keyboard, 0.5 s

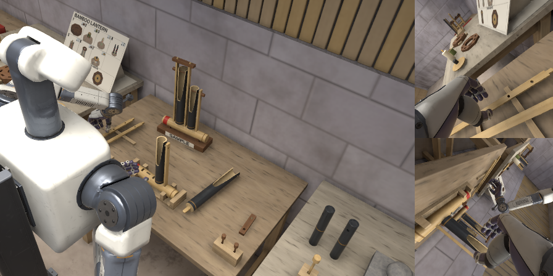R -144 958 889, 78 -1 63, -62 11 77, 47, tips 15 16 124, 21 77 126, 4 78 125, -12 78 122, -27 80 109. L -362 1072 1269, 0 100 0, 79 0 -62, 27, tips 15 -25 125, 21 -67 125, 4 -68 125, -12 -68 122, -27 -70 109. Base. Camera 1133, 7 65 76, 99 -10 0

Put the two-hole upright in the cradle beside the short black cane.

R> x1 L> f31
